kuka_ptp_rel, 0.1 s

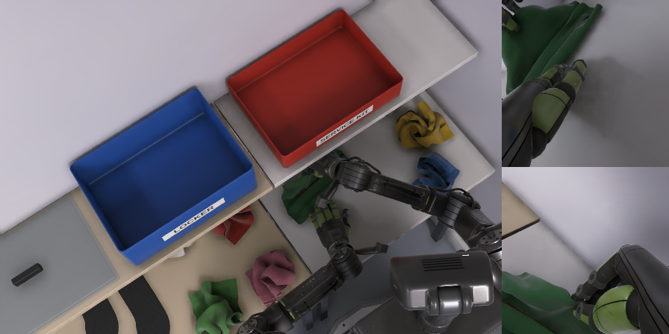R joints 31 16 -38 103 9 -74 31, 548 -68 94, 20 3 -98, 96 21 20, 0, tips 14 40 125, 22 50 126, 4 50 125, -13 47 122, -28 49 109. L joints 39 21 -86 110 0 -77 71, 375 -32 -19, 9 -2 -100, -94 32 -9, 30, tips 56 -104 74, 27 -144 96, 4 -153 102, -17 -144 97, -40 -124 85. Torso joints 429. Base. Camera -57 321 1932, 36 -13 -92, -55 -83 -10

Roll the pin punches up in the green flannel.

R: PTP_REL {A1 -0.17, A2 0.09, A3 -0.02, A4 0.26, A5 -0.22, A6 0.08, A7 0.08}
R: GRIP(0.4)
L: GRIP(29.5)
